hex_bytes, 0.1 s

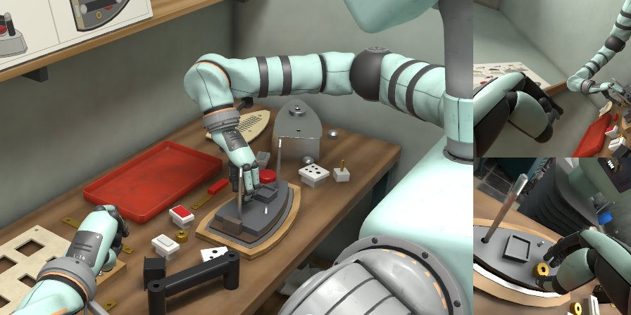R 23 594 943, 0 100 0, 49 0 -87, 23, tips 12 22 104, 20 57 105, 5 57 105. L -134 484 665, 18 53 83, -12 85 -51, 0, tips 18 -37 67, 15 -39 104, 5 -37 62. Base. Camera 650, 1 49 87, 100 -3 0

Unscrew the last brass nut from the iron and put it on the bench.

7FE80280D7FC7EAAA8B79800800800800800800800800800800800800800800800FFF800800800800800800800800800800800800
